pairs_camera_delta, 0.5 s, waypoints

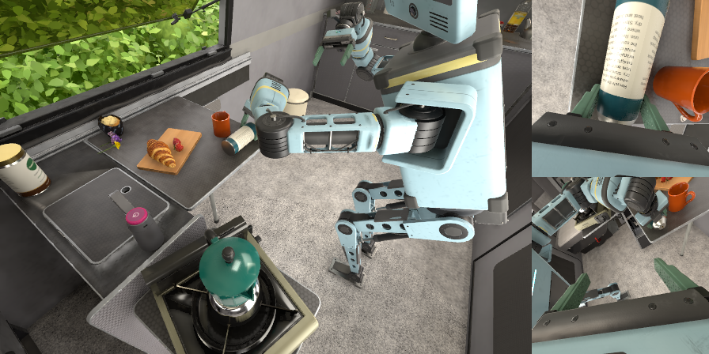R 237 -436 893, -43 90 -5, -70 -30 65, 110. L -68 -185 968, -41 67 62, -78 -61 15, 64. Camera 600, 3 -70 -72

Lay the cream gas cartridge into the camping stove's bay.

R: position x=+0 y=+0 z=+0 | L: position x=+1 y=-30 z=-41 rotation rx=+0.0 ry=+0.3 rz=+0.3 grip=-10
